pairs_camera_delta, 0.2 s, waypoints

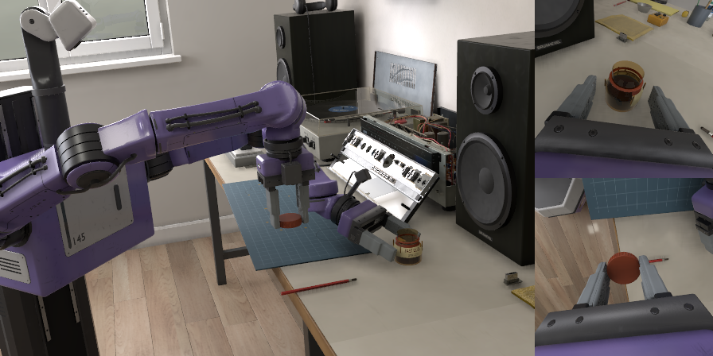R 40 73 1170, 8 95 30, 96 -16 24, 44. L 263 131 1241, 72 45 -53, -68 28 -68, 78. Camera 551, -8 -95 -30

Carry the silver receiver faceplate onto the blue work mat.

R: position x=-4 y=+3 z=+27 rotation rx=+0.8 ry=+9.3 rz=+3.0 grip=-10 | L: position x=-25 y=-32 z=+27 rotation rx=-3.6 ry=+2.0 rz=-0.3
